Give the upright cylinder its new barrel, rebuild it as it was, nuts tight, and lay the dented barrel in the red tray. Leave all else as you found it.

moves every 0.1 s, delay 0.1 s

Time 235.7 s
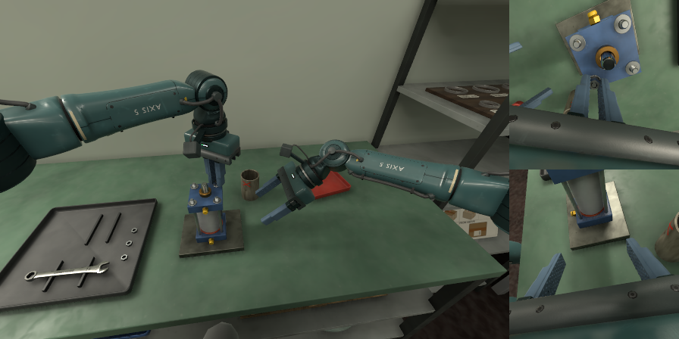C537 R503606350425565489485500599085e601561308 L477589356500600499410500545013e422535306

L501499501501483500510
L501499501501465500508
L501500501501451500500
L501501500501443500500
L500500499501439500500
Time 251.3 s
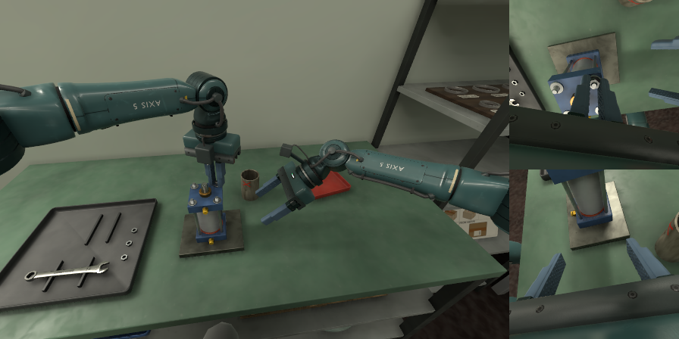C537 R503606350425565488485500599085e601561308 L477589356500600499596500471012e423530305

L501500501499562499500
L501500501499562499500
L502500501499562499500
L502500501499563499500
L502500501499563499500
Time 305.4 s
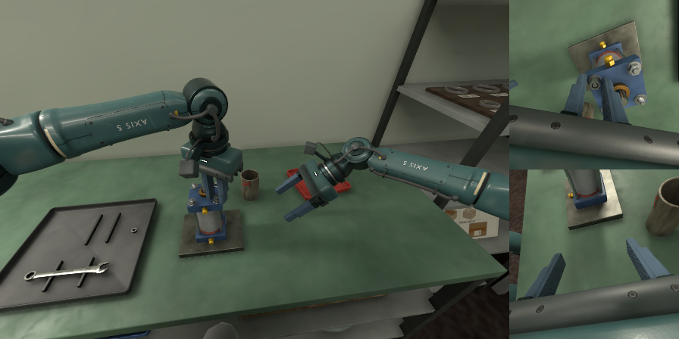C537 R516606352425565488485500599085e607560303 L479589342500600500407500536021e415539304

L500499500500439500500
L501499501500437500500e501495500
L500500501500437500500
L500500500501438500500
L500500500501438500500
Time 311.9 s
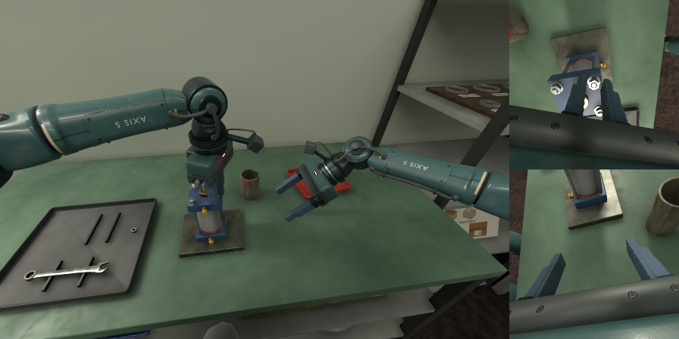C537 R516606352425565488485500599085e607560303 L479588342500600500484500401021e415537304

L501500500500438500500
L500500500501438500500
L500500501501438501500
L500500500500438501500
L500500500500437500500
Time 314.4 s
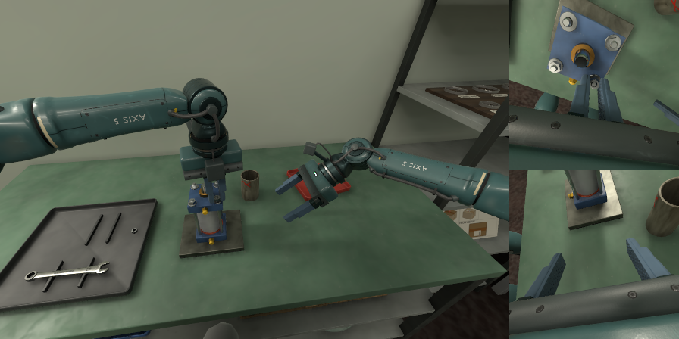C537 R516606352425565488485500599085e607560303 L479589342500600500595500531013e415534303

L501500501500563499500
L501500501500563499500
L501500501500562499500
L501500501500562499500
L501500500500562499500
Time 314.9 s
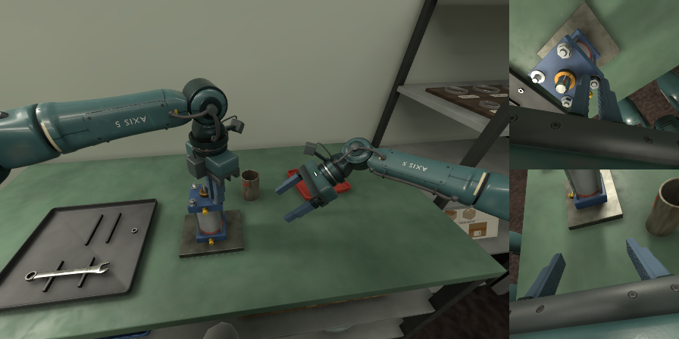C537 R516606352425565488485500599085e607560303 L479589342500600500560500420013e415536304

L501500500500561499500
L501500500499562499500
L501500500499563500500e501499500
L501500500499563500500
L501500500499562499500
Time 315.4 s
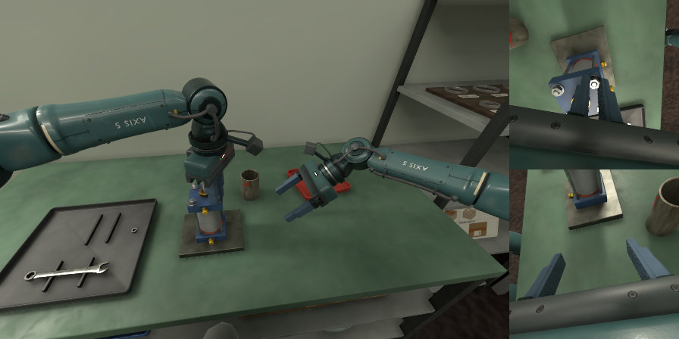C537 R516606352425565488485500599085e607560303 L479588342500600500455500411013e415537304

L501500500499562499500
L501500500500562499500
L501500500500563499500
L501500500499563500500
L501500500499562500500
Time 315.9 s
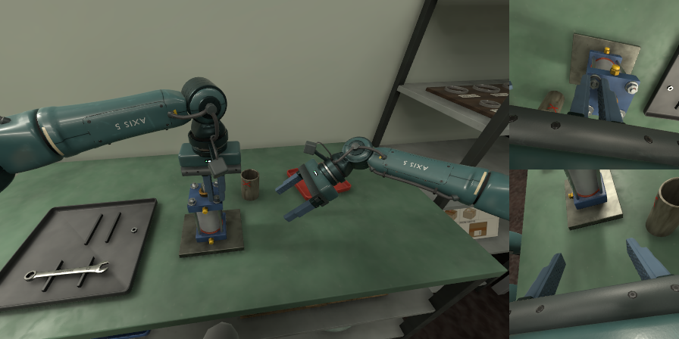C537 R516606352425565488485500599085e607560303 L479588343500600500400500502013e415538304

L501500500499558500500
L501500500500537499500
L501500500500515499500
hold
hold
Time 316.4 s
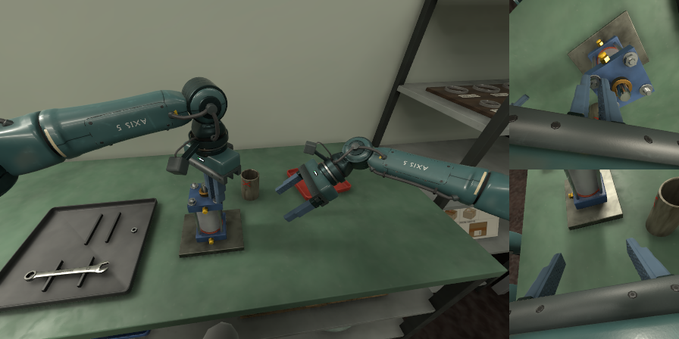C537 R516606352425565488485500599085e607560303 L479588343500600500423500564013e415539304

L500500500500483500510
L500500500500465500508
L500500500500451500500
L500500500501442500500
L500500500501438501500e499494499
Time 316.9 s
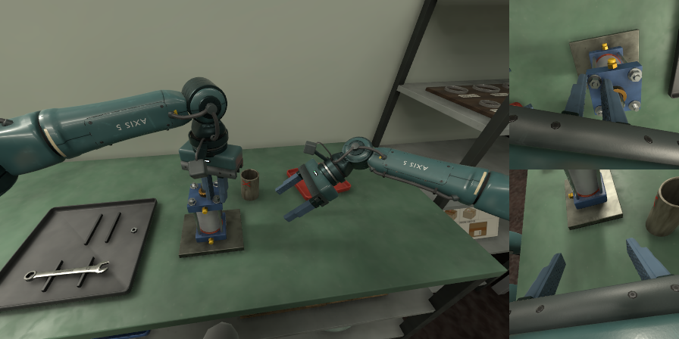C537 R516606352425565488485500599085e607560303 L479588342500600500401501516021e415539304

L500500500500438501500
L500500500500438500500
L500500500501438500500
L500500500501438500500
L500500500500437500500
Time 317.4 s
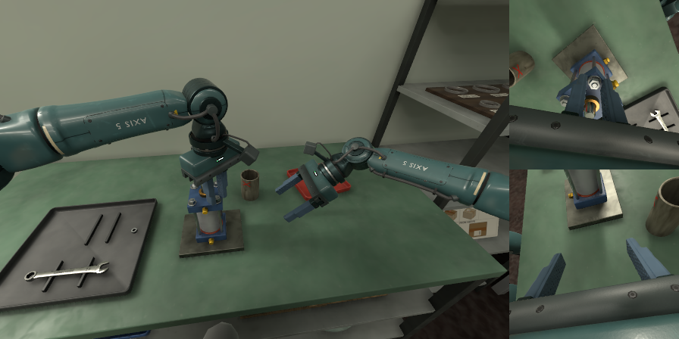C537 R516606352425565488485500599085e607560303 L479589342500600500442500418021e415538304

L500500500500438500500
L499500500501437501500
L500500500501438501500e500493499
L500500500501438500500
L500500500500438500500
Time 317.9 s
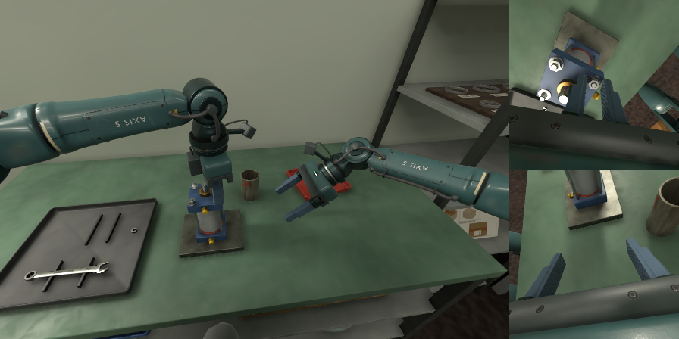C537 R516606352425565488485500599085e607560303 L479588343500600500548500412021e415536304

L500500500500437500500
L500500500501438500500
L500500500501438501500
L500500500500438501500
L500500500500437500500
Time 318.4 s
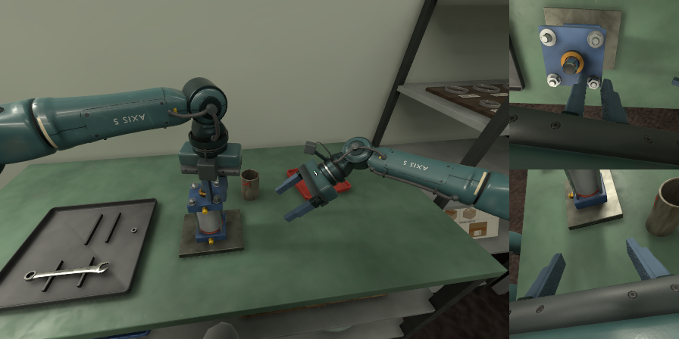C537 R516606352425565488485500599085e607560303 L479588343500600500600500506021e415534303

L500500500501438500500
L499500500501438500500e500492499
L500500500500438500500
L500500500500442500500
L500500500500463501500
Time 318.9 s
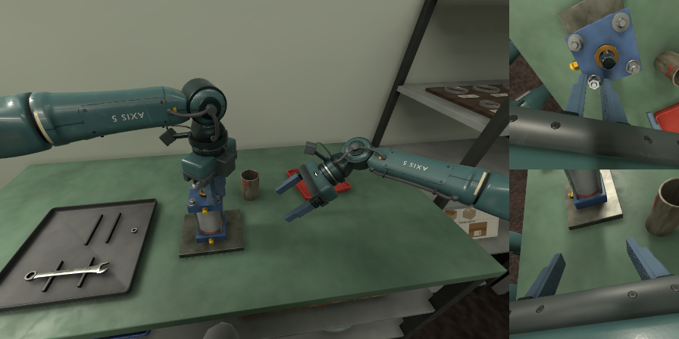C537 R516606352425565488485500599085e607560303 L479589342501600500538500592021e415531303

L500500500500486501500
hold
hold
L500500500500517499489
L500500500500534499500
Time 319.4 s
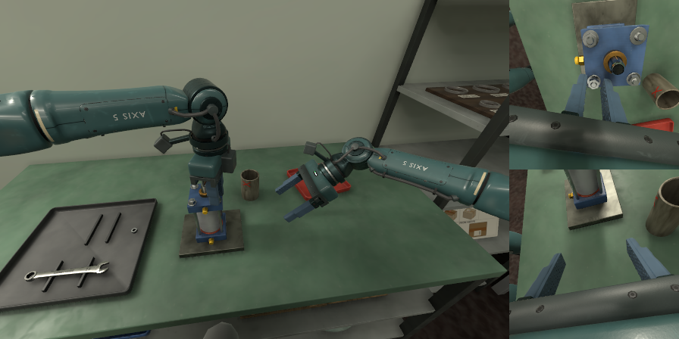C537 R516606352425565488485500599085e607560303 L479589343500600500519500598021e416531303

L500500500500549500500
L500500500500557500500
L501500500499562500500
L501500500499562500500
L501500500499563499500
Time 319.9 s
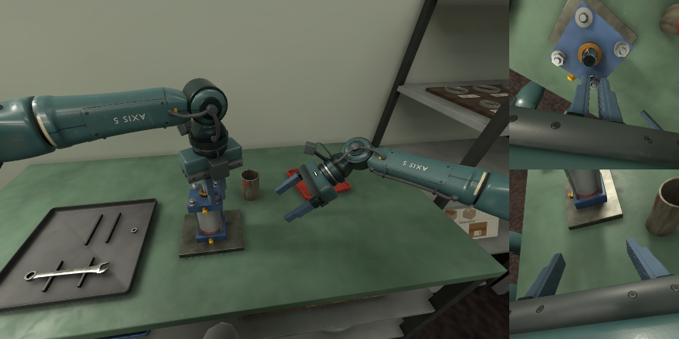C537 R516606352425565488485500599085e607560303 L479589342500600500591500542013e415533303

L501500500500563499500
L501500500500562499500
L501500500500562499500
L501500500499562499500
L501500500499562500500
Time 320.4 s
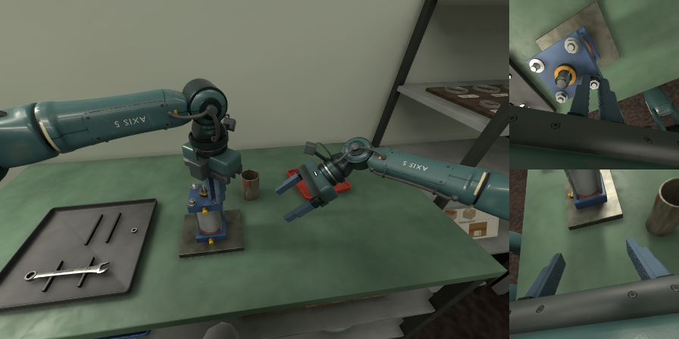C537 R516606352425565488485500599085e607560303 L479589342500600500577500436013e415536304

L501500500499563500500
L501500500499562499500
L501500500499563499500
L501500500499562499500
L501500500500562499500e500499500
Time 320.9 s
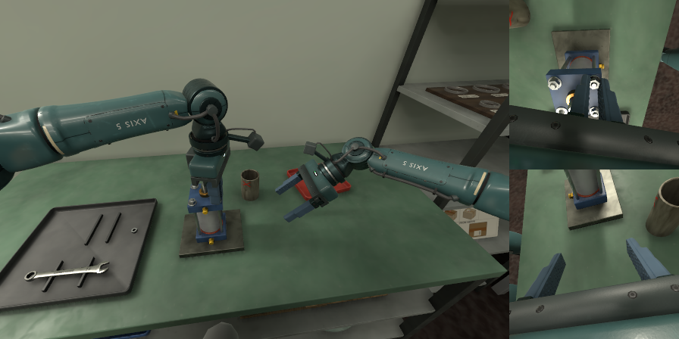C537 R516606352425565488485500599085e607560303 L479589342500600500476500403013e415538304

L501500500499562499500
L501500500499563499500
L501500500500562500500
L501500500500562499500
L501500500499563499500
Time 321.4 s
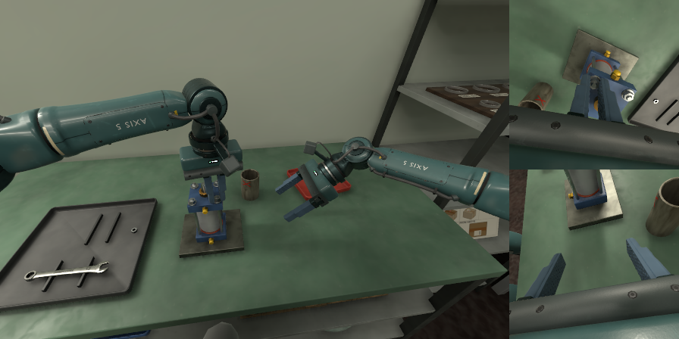C537 R516606352425565488485500599085e607560303 L479589342500600500402500479013e415538304

L501500500499563500500
L501500500500559500500
L501500500500537499500
L501500500500514499500
hold
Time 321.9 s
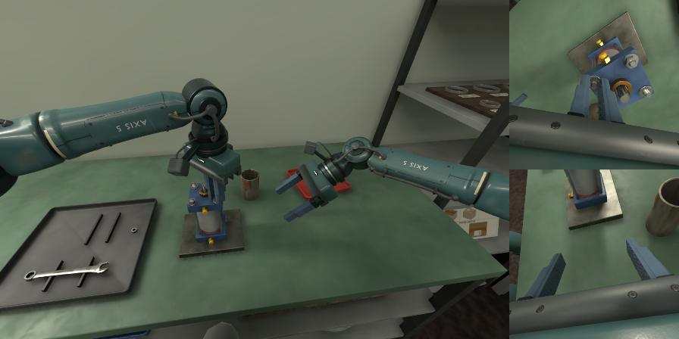C537 R516606352425565488485500599085e607560303 L479589342500600500422500563013e415539304

L501500500500500500500
L501500500500497500510
L501500500500483500508
L500500501500467500500
L499500501500452500500
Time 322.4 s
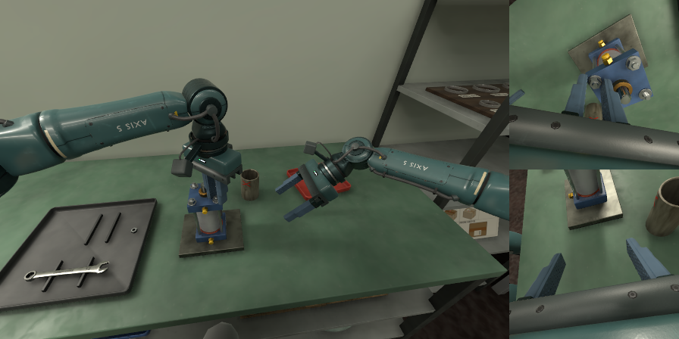C537 R516606352425565488485500599085e607560303 L479589342500600500414500551021e415539304

L500500500500443500500
L500500500501438501500
L500500500501438501500e499494499
L500500500500437500500
L500500499500438500500
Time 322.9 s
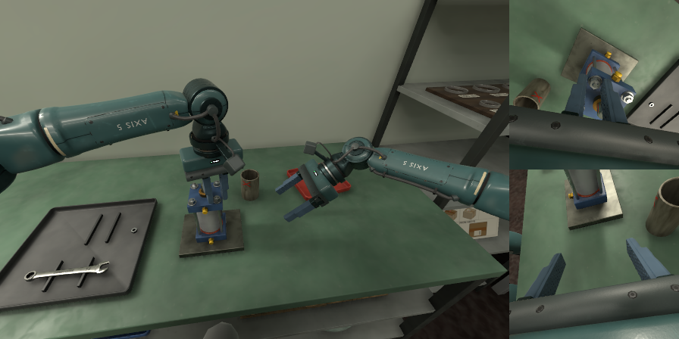C537 R516606352425565488485500599085e607560303 L479589343500600500413500451021e415538304

L500500500501438500500
L500500500501438500500
L499500500501437500500
L500500500500438500500
L500500500500437500500
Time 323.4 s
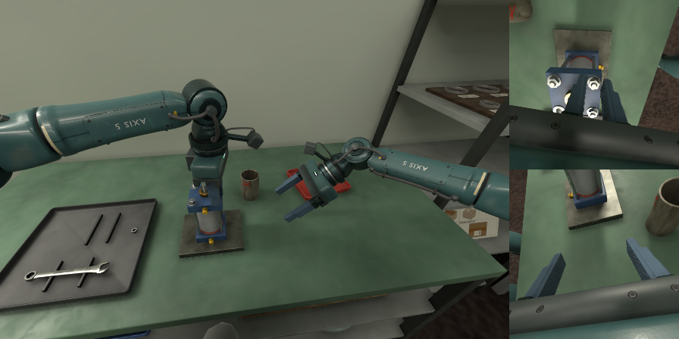C537 R516606352425565488485500599085e607560303 L479589342500600500506500400021e415537304

L500500500500437501500e502493500
L500500500500438501500
L500499500501439500500
L500500500501438500500
L500500500501438500500
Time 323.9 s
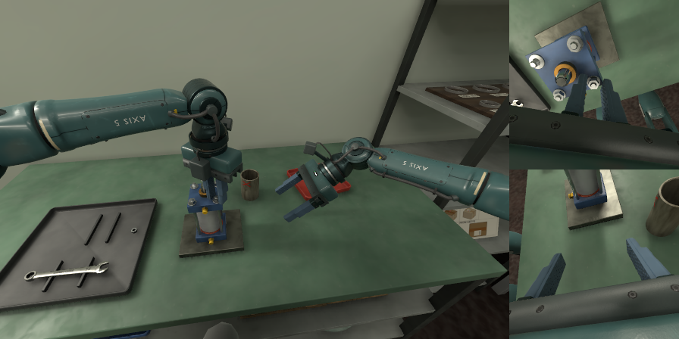C537 R516606352425565488485500599085e607560303 L479589342500600500593500462021e415535304

L500500500500438501500
L500500500500438500500
L500500500500438500500
L500500500501438500500
L500500500501438501500e501492499
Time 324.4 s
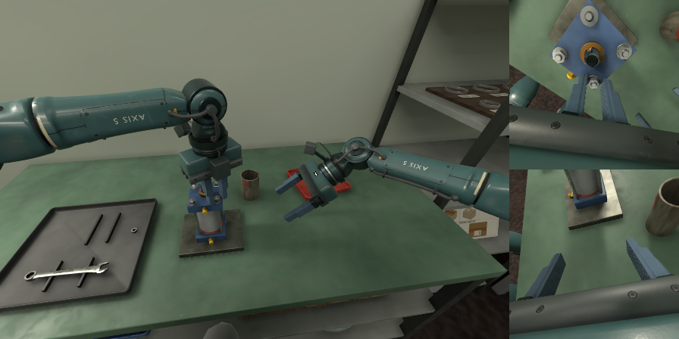C537 R516606352425565488485500599085e607560303 L479589342501600500574500567021e415533303

L500500500500442501500
L500500500500463500500
hold
L500500500500498500500
hold
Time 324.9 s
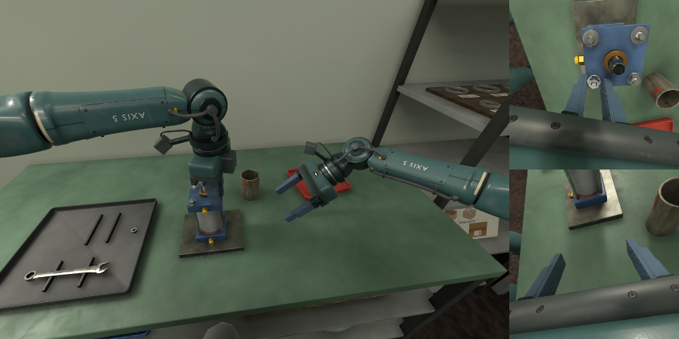C537 R516606352425565488485500599085e607560303 L479589342500600500516500599021e415531303

L500500500500504500479
L500500500500525500500
L500500500499548500500
L500500500499560500500
L500500500499562499500
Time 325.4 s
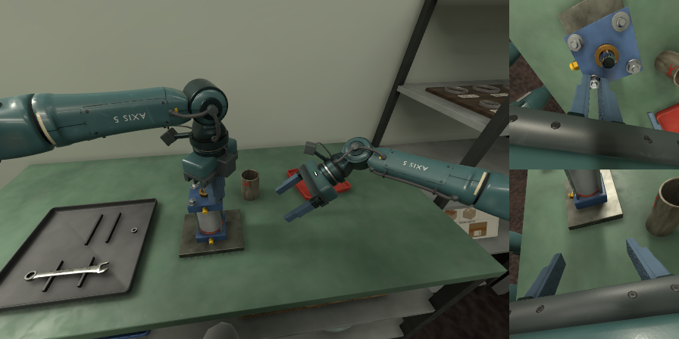C537 R516606352425565488485500599085e607560303 L479589342500600500558500581012e416532303

L500500501500562499500
L500500501500562499500
L500500501500563499500
L500500501500562500500
L500500501500562500500
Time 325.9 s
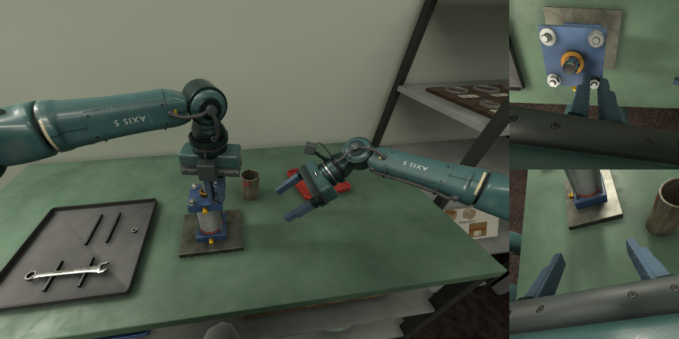C537 R516606352425565488485500599085e607560303 L479589342500600500599500483012e415535304

L501500501499562500500
L501500501499563499500
L501500501499562499500
L501500501500562499500
L501500501500562499500
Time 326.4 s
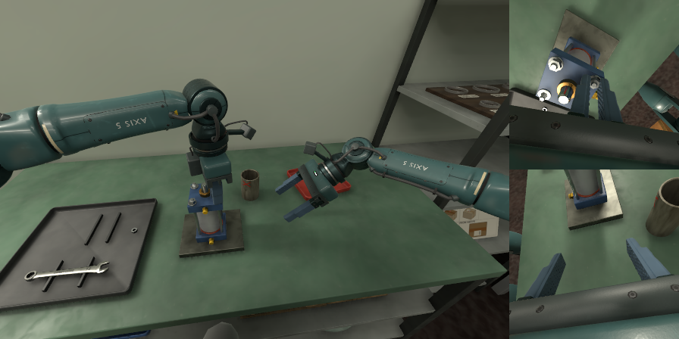C537 R516606352425565488485500599085e607560303 L479589342500600500527500404012e415537304

L501500500499562499500
L501500500499563499500e500499500
L501500500499562499500
L501500500499562499500
L501500500499562499500
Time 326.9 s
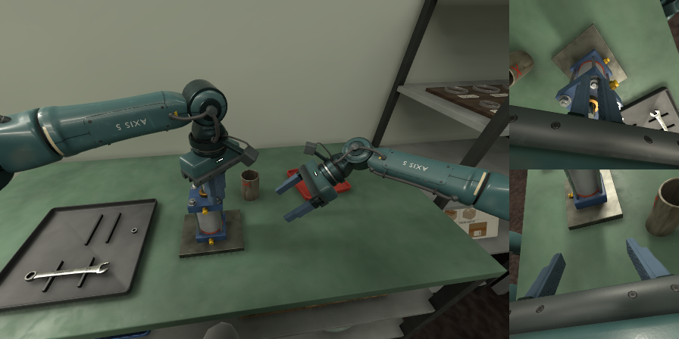C537 R516606352425565488485500599085e607560303 L479589343500600500426500433012e415538304

L501500500500563499500
L501500500500563500500
L501500500499562500500
L501500500499562500500
L500500500501480500500
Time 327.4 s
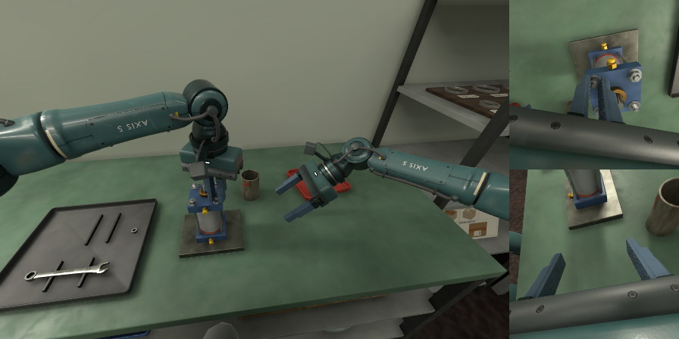C537 R516606352425565488485500599085e607560303 L479589343500600500407500537014e415539304

L500500500501455500500
hold
hold
hold
L500500500500500500509
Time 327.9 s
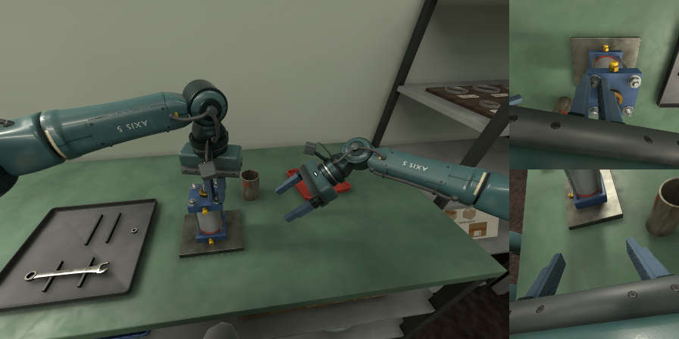C537 R516606352425565488485500599085e607560303 L479589343500600500400500510012e415539304

hold
hold
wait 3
L500496500
L500488500
L498478500500498500500
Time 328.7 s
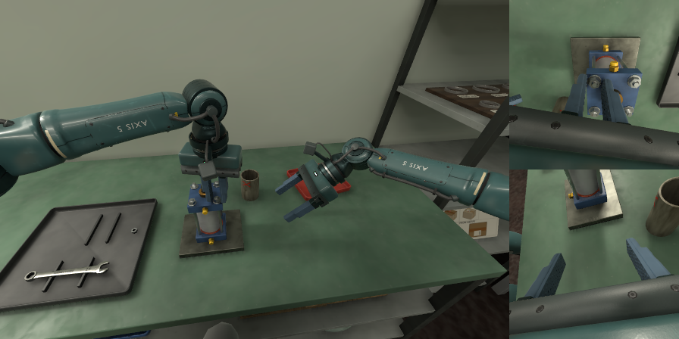C537 R516606352425565488485500599085e607560303 L479589343500600500400500510021e415539304

L494471500500493500500
L484474502500482500500
L471486503500468500500
L462496504500457500500
L458501504500452500500
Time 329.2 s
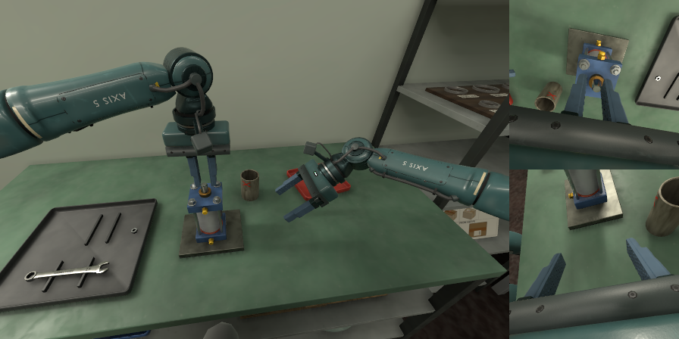C537 R516606352425565488485500599085e607560303 L472577343500600500401500484021e411534302

L457502505500451500500
L456503505500450501500e474497483
L456503504500450501500
L457503504500450501500
L458505504501450501500
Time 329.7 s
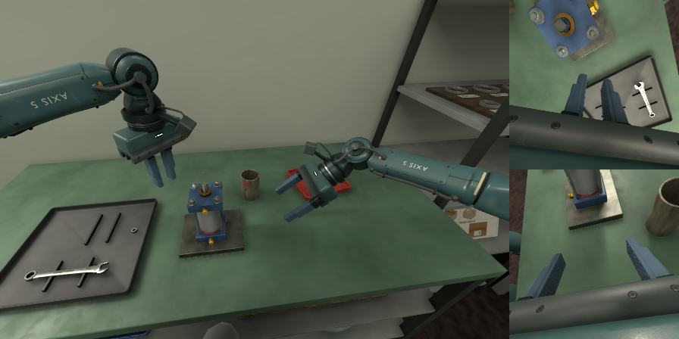C537 R516606352425565488485500599085e607560303 L450578346500600500450500413021e397533293

L460508504501450501500
L463511504500450500500
L467516504500451500500
L469521504501450501500
L474526502501450501500
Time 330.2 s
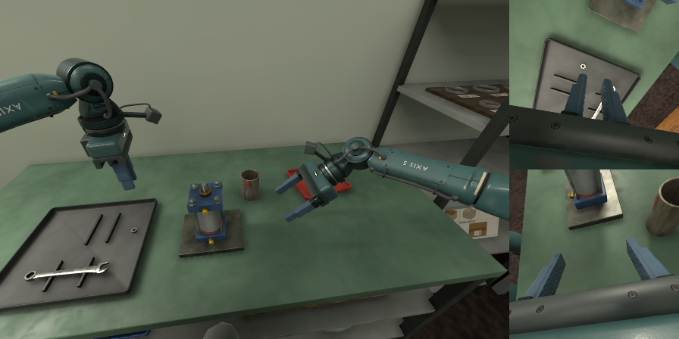C537 R516606352425565488485500599085e607560303 L429583348500600500538499407021e388536286

L479532502500450501500e492510492
L484539502500451500500e494512494
L488544501501452501500
L493549500501453501500
L498545500500460500500
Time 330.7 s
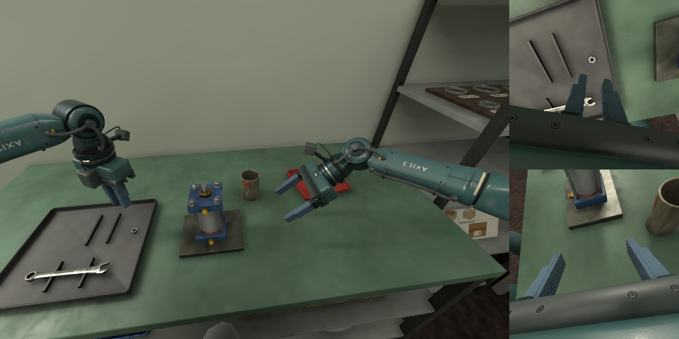C537 R516607352425565488485500599085e607560303 L418602349500600500596500472021e384543283

L500534500500471500500
L500522500501482500500
L500509500501492500500
hold
hold
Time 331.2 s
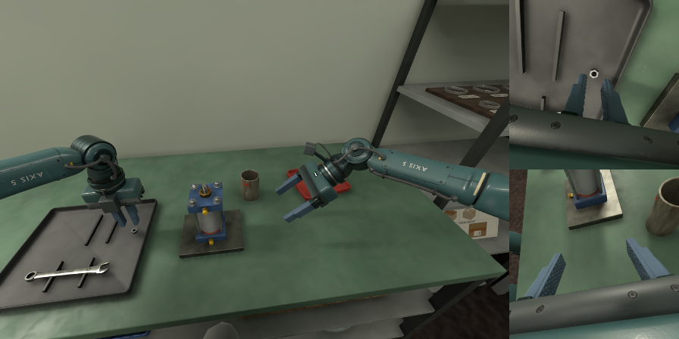C537 R516607352425565488485500599085e607560303 L418617349500600500598500519021e385550283

L501500500
L501504500
L500512500500502500500
L500518500
L500520500
